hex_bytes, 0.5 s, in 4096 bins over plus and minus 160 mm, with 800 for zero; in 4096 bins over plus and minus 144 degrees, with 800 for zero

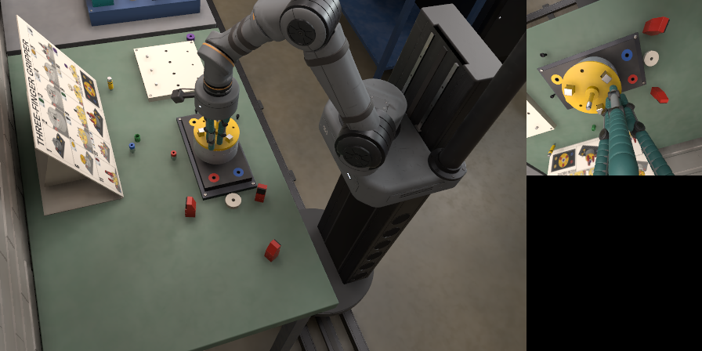R 0 1025 794, 0 100 0, 70 0 -72, 17. Base. Camera 1138, 10 82 56, 99 -12 0

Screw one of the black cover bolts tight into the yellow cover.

800800800800802473DEB800800800
